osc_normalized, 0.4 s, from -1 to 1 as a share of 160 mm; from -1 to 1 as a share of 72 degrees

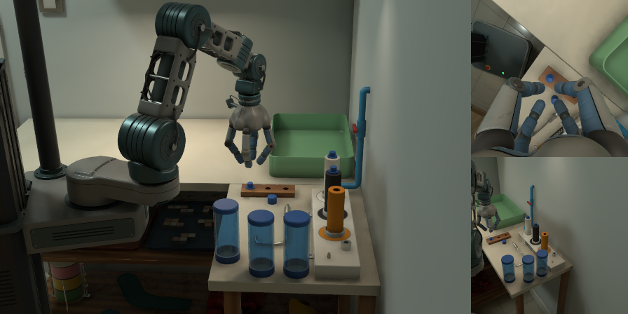R 468 159 110, 0 -1 -100, 92 -39 0, 31, tips 0 -25 157, 26 0 157, 0 26 157, -25 0 157. Base. Camera 150 -1413 812, 16 90 -40, 98 -19 -3

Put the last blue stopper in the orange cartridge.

[-0.014, 0.024, -0.188, 0.002, -0.001, 0.014, 0.60, 0.000, 0.000, 0.000, 0.000, 0.000, 0.000, 0.000, 0.000, 0.000, 0.000, 0.000, 0.000, 0.000, 0.000, 0.000]
